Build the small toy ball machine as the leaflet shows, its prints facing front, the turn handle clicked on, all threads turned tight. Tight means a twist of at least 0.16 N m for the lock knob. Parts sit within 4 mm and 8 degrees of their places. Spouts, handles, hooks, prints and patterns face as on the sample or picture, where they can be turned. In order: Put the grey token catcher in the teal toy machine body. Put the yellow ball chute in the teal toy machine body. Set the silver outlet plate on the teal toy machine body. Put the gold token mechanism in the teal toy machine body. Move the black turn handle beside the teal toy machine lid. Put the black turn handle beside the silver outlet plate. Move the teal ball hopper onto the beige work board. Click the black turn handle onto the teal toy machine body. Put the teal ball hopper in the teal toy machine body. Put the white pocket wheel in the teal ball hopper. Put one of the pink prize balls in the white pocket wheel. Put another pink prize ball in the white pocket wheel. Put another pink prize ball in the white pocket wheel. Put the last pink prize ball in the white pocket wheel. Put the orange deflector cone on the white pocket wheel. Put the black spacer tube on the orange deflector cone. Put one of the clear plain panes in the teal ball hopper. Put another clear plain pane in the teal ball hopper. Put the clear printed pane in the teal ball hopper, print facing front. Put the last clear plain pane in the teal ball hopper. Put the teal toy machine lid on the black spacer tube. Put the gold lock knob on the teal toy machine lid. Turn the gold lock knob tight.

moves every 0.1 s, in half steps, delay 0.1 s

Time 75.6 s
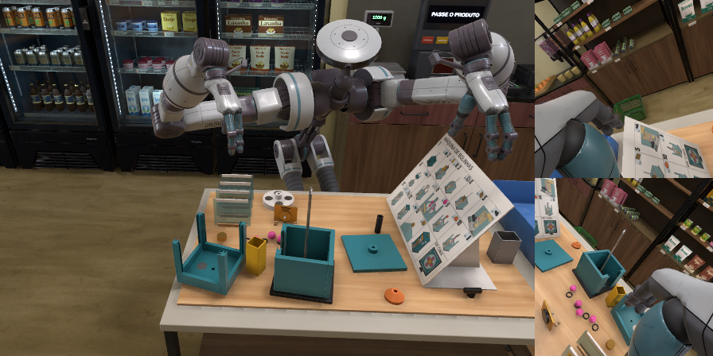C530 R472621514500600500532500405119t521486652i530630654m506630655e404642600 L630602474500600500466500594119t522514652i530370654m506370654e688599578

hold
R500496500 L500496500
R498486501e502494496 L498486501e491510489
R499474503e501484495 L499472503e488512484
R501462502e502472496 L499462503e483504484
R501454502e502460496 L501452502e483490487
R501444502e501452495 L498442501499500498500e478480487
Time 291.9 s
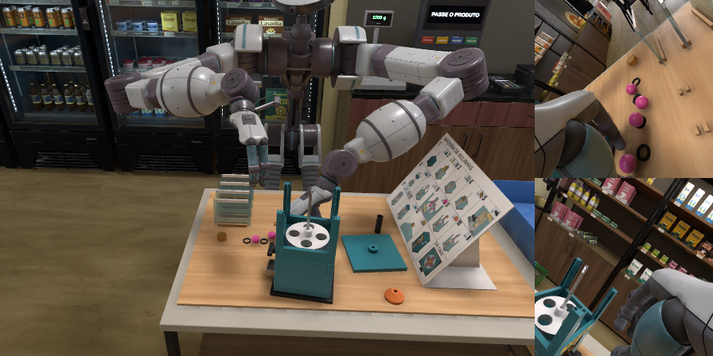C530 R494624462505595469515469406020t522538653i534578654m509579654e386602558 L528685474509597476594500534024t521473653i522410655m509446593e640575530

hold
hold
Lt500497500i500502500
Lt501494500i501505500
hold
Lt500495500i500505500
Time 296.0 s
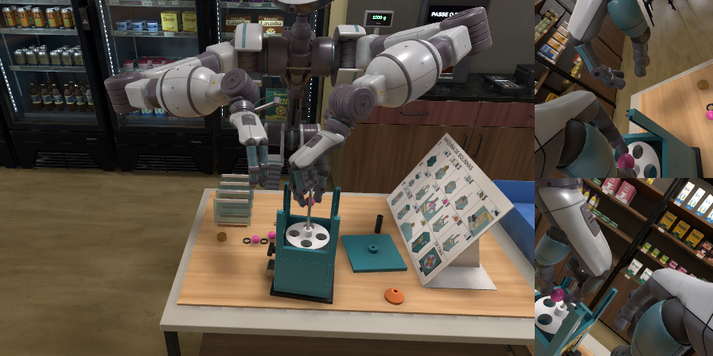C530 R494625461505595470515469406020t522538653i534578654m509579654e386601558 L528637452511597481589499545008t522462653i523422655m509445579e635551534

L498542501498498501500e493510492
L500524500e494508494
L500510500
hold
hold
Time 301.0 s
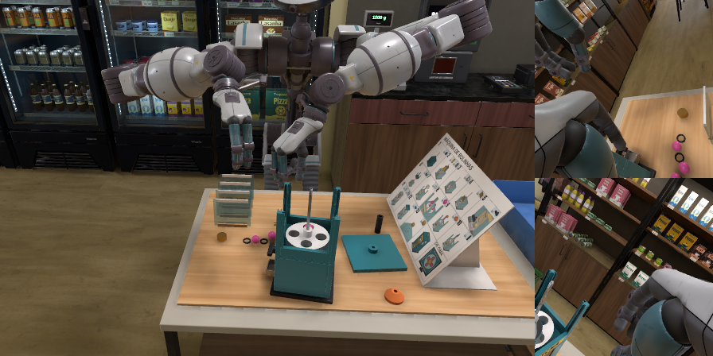C530 R484609456505595470515469406020t522538653i534578654m509579654e384595560 L517637480506600493576500566025t521474653i522411655m509446593e635541538

L496604512506486506500e494564471
Re498494501 L497604507506488506500e497574472
L499598503505488504500e498576473
L500586500503490505500e498568478
L500570500502492503500
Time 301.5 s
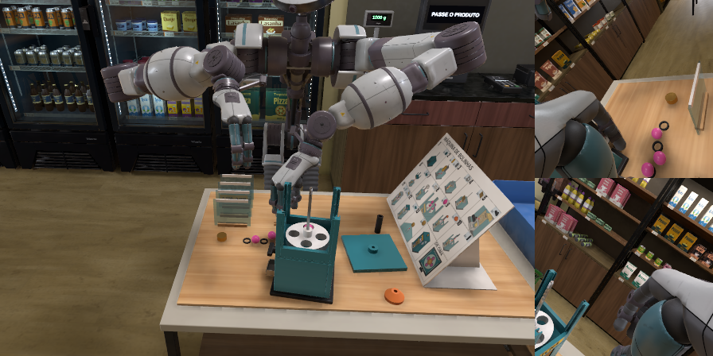C530 R484609456505595469515469406020t522538653i534578654m509579654e384594560 L515663482502600499568499574025t521474653i522411655m509446593e633558530

L501556502502494503500
L499524498
L503510501
hold
hold
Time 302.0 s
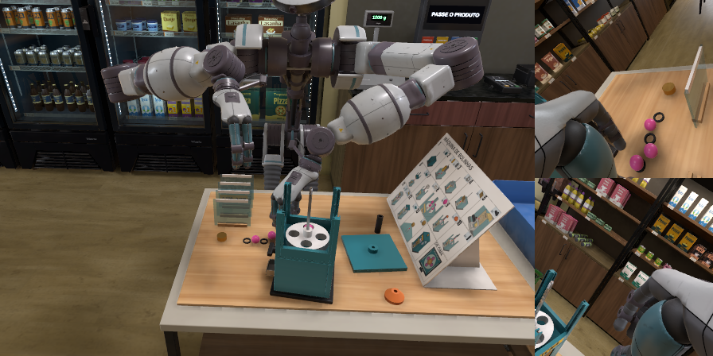C530 R484609456505595469515469406020t522538653i534578654m509579654e384594560 L516673482500600500565500576025t521474653i522410655m509446593e633567528

L490512487
L482528478
L481546481e473528483
L488552488
L498544497
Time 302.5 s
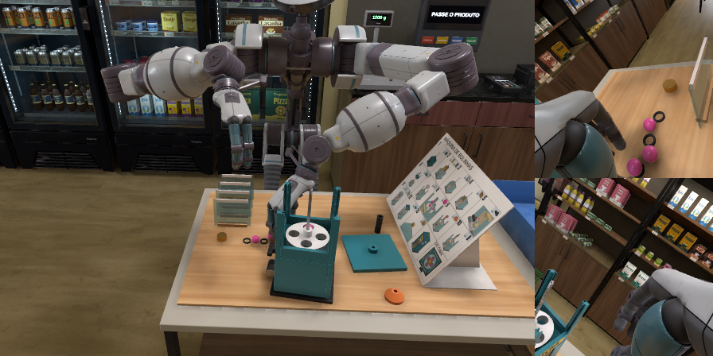C530 R484609456505595469515469406020t522538653i534578654m509579654e384593560 L512680479500600500565500576025t521474653i522410655m509446593e628572525

L501534502
hold
L500504500
hold
hold
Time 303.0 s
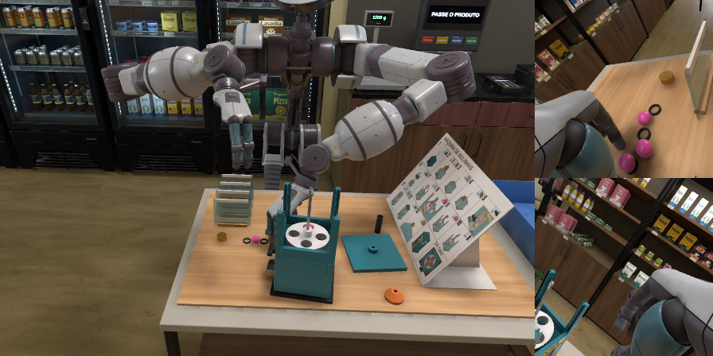C530 R484609456505595469515469406020t522538653i534578654m509579654e384594560 L513685479500600500565500576025t521474653i522410655m509446593e628576525

Lt500498500i500502500
Lt500495500i500506500
hold
Lt501496500i501506500
Lt500497500i501506500
Lt500497500i501506500
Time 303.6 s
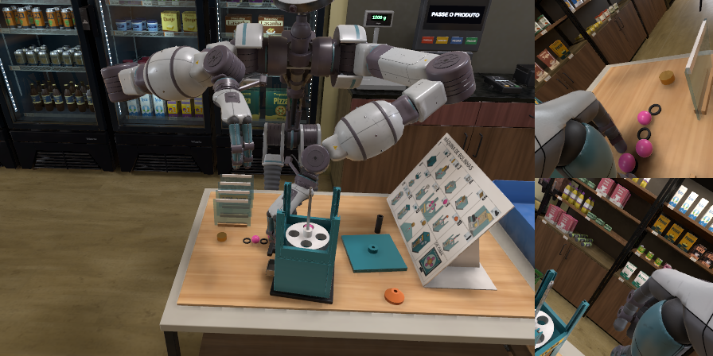C530 R484609456505595469515469406020t522538653i534578654m509579654e384594560 L513685479500600500565500576017t521469653i523416655m509446593e629577525

Lt500497500i501505500
Lt500496500i500506500
Lt500496500i500501500
Lt500496500
Lt500499500i501505499
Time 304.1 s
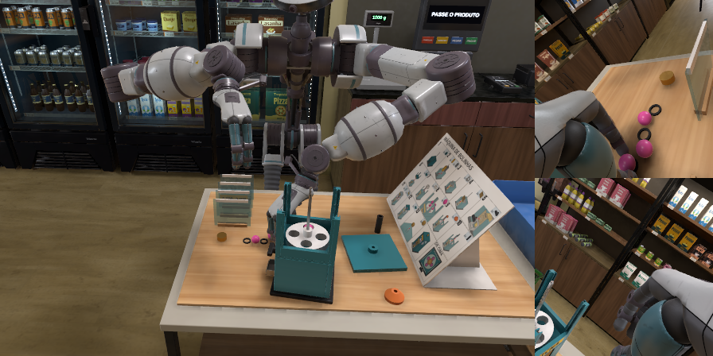C530 R484609456505595469515469406020t522538653i534578654m509579654e384594560 L513685479500600499565500576010t521465653i523422656m509446593e628577525

Lt500496499i501509498m500500498
Lt501493498i502513497m500501496
Lt501492498
Lm500500496
R500500500 Lt501491498i501510497m500500496
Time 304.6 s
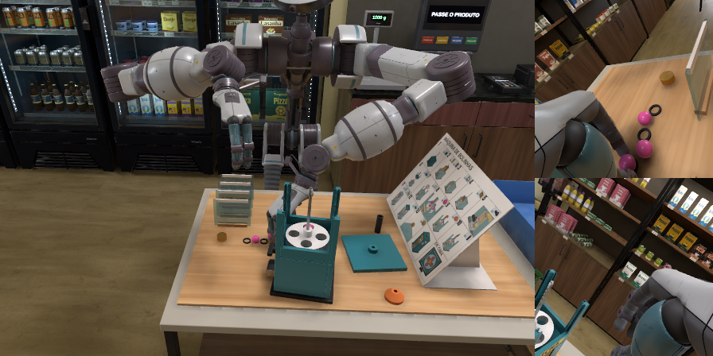C530 R484609456505595469515469406020t522538653i534578654m509579654e384594560 L513685479500600499565500576008t521464653i524424655m509447589e628577525

Lm500500496
Lm500500496
hold
Lm500500496
hold
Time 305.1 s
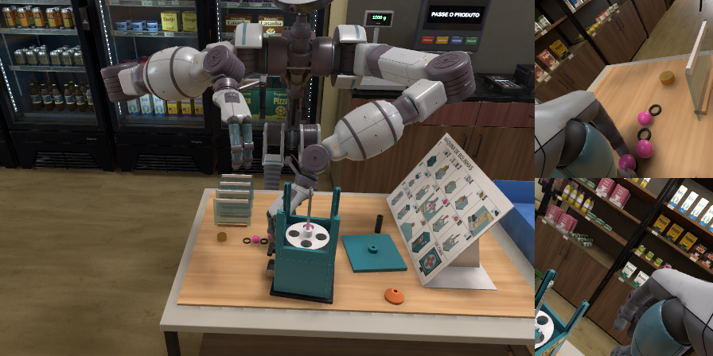C530 R484609456505595469515469406020t522538653i534578654m509579654e384594560 L513685479500600499565500576009t521464653i524424655m509446584e628577525

L500498500
L500486500m500499498
L500468500
L500442500e502452508
L499424503m500498499e502438511
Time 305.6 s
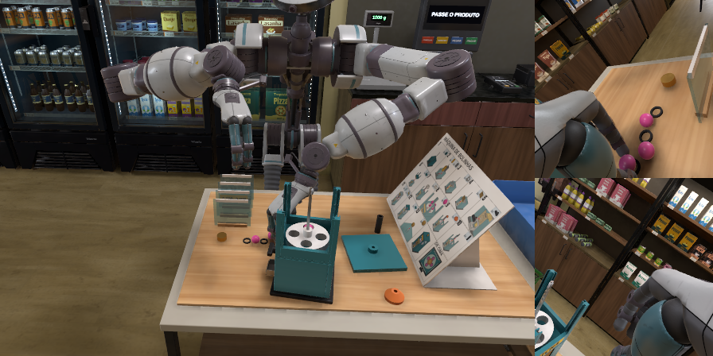C530 R484609456505595469515469406020t522538653i534578654m509579654e384594560 L513682479500600499565500576009t521464653i524424655m509446580e629575525

L498410501e505428516
L500408500e506432517
L500398496e504428521
L501408502502498499500e506436522
L500402500500492500500e507440524
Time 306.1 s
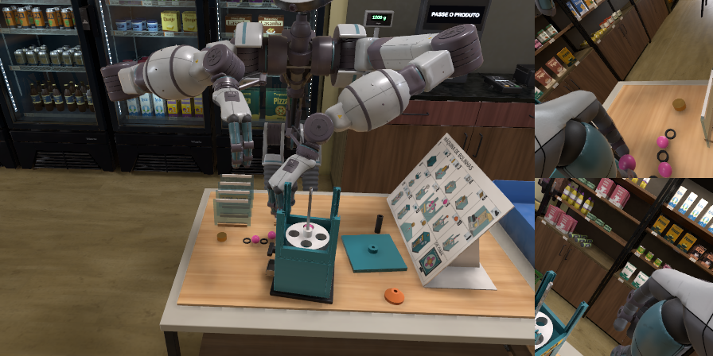C530 R484609456505595469515469406020t522538653i534578654m509579654e384593560 L512659479500600499565501576010t521464653i524424655m509444579e630558529

L502396496500486500500e507438526
L506392491501482502500e508438528
L515396486501478502500e511442530
L533404470499474503500e520452532
L550418455498474501500e526466531
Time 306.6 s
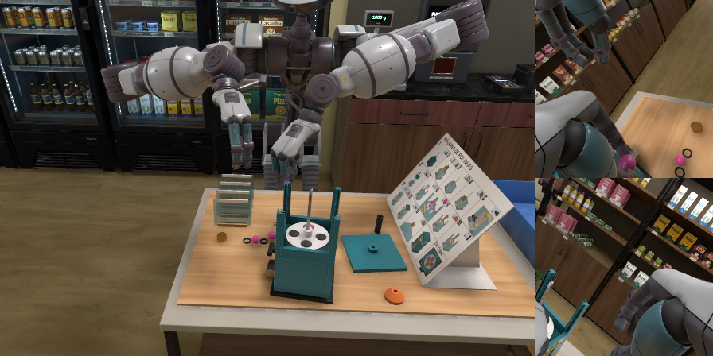C530 R484609456505595469515469406020t522538653i534578654m509579654e384594560 L515630477498600499553502585010t521464653i524424655m509444579e634540538

L569442440497474502500e534482529
L578470429498474501500e531496521
L580490421498474501500e526508512
L569498414497474502500e513512502
L546508406497474502500e489514486
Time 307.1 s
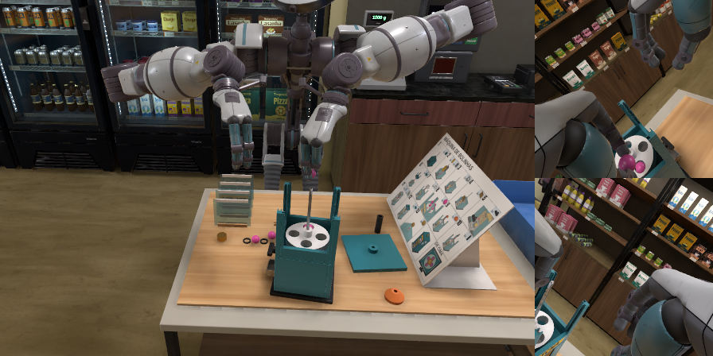C530 R484609456505595469515469406020t522538653i534578654m509579654e384594560 L531619462497600497534504594010t521464653i524424655m509444579e640538542

L519518404497474502500e465518470
L498552424497474502500e453524461
L489586451496474500500e453536458
L490596476496476500500e464540464
L495588491496480500500e476538472
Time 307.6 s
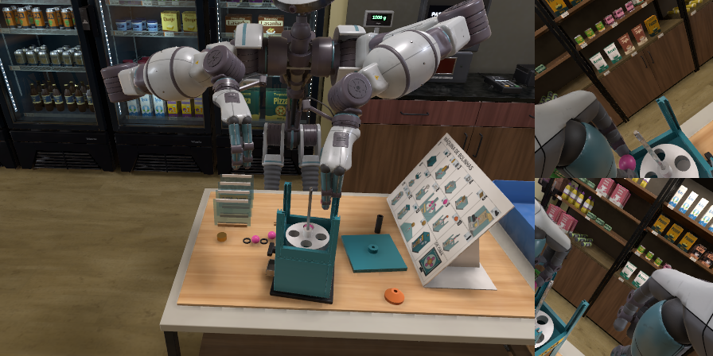C530 R484609456505595469515469406020t522538653i534578654m509579654e384594560 L536632441496600495509506599010t521464653i524424655m509444579e631547533

L497566499497486502500e481526481
L498548504498490501500e487520487
L499524503
hold
hold
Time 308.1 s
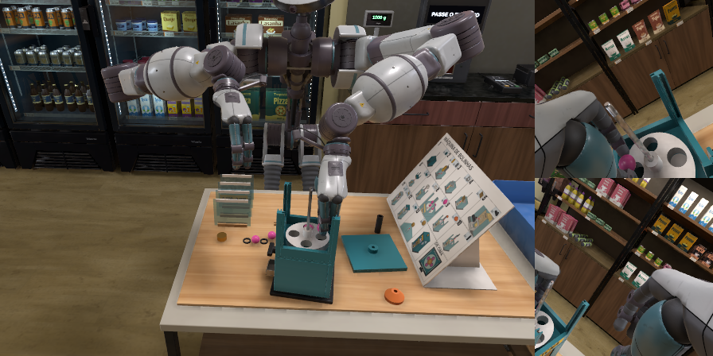C530 R484609456505595469515469406020t522538653i534578654m509579654e384594560 L536644441495600493499507600010t521464653i524424655m509444579e629551531

hold
L500506500
L500512500
L500516500
L500514500
L500512500
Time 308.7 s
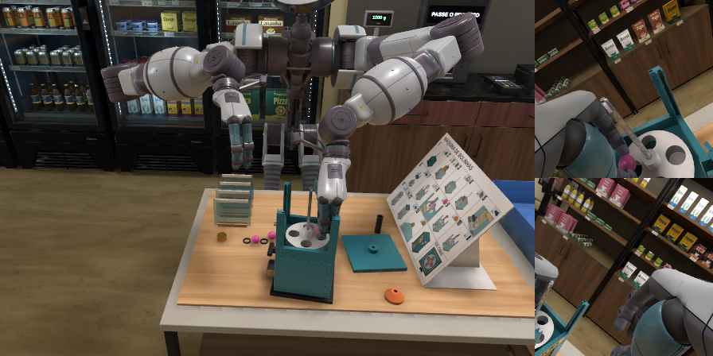C530 R484609456505595469515469406020t522538653i534578654m509579654e384594560 L536647440496600493499507600010t521464653i524424655m509444579e629553530

L500508500
L498506501
hold
L500500500
hold
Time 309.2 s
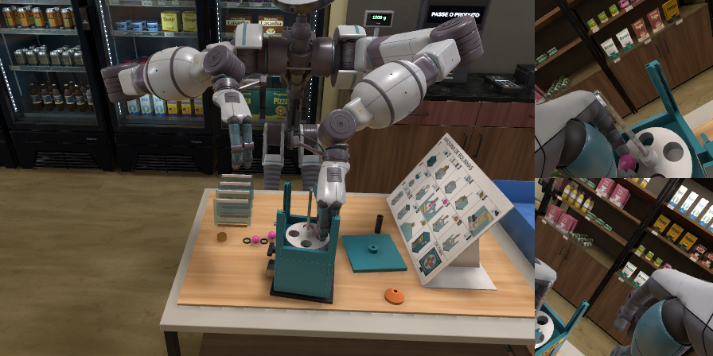C530 R484609456505595469515469406020t522538653i534578654m509579654e384594560 L536648441496600492499507600010t521464653i524424655m509444579e629554530

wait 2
Lt501495499i501504499
Lt501500500i500501500
Lt500501500i500499500
hold
Lt500501500i500499500
Lt500501500i500499500
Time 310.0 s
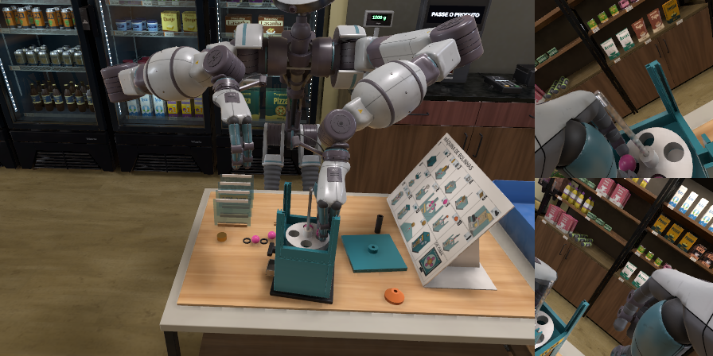C530 R484609456505595469515469406020t522538653i534578654m509579654e384594560 L536648441496600492499507600013t522466653i523422655m509444579e629554530

Lt500505500i499495500m500500501
Li499493500m500499504
Lt500503500i499495500m500502508
Lt500499500m500502510
Lt500497500
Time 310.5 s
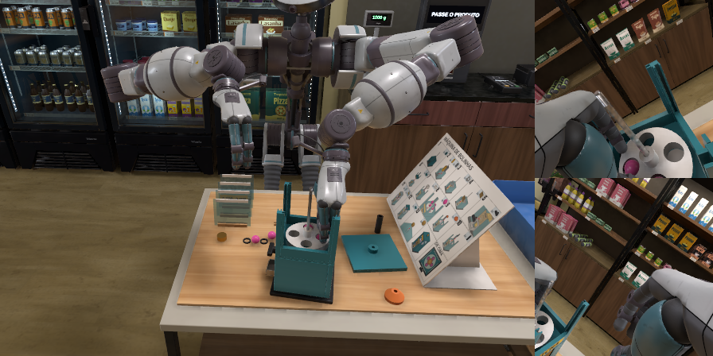C530 R484609456505595469515469406020t522538653i534578654m509579654e384594560 L536648441496600492499507600020t521471653i523416655m509445585e629554530

Lm499499504
Lm499500503
hold
Lm500500502
hold
L500494500m500500501
L500484500
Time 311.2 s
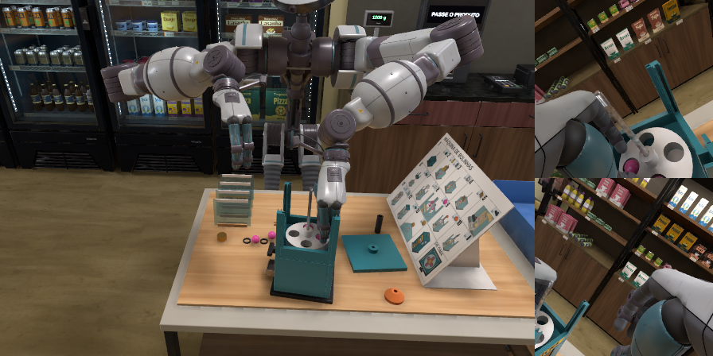C530 R484609456505595469515469406020t522538653i534578654m509579654e384594560 L536648441496600493499507600017t522468653i523416655m508445592e629554530

L500472500
L500462500e501476509
L500466500e501476509
L498480501
hold
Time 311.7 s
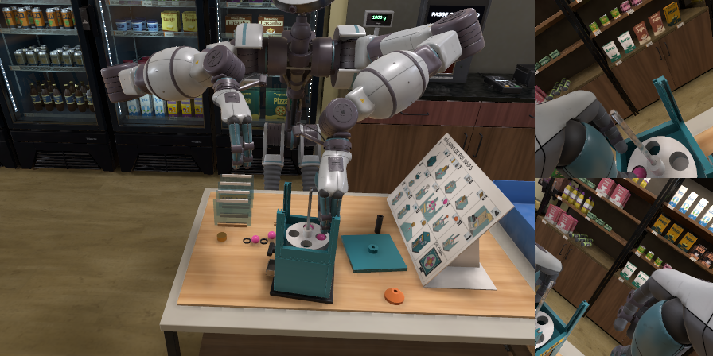C530 R484609456505595469515469406020t522538653i534578654m509579654e384594560 L536641441495600492499508600017t522468653i523416655m508446593e629550531

hold
hold
hold
R489514493500496500500 L500478500
R477530486500488500500 L501454502500498500500t500504500i500497499
